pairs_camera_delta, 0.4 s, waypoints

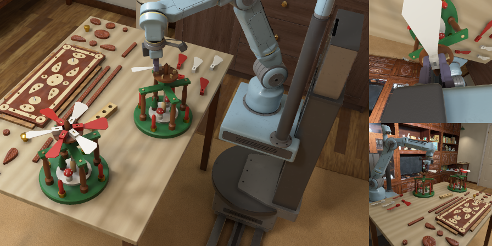R -96 -191 1511, 0 71 70, -18 -69 70, 15. Base. Camera 1163, 8 -72 -69

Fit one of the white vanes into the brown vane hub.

position x=-1 y=+7 z=+7 grip=-15 | base forward=+0 left=+1 turn_left=+0.0
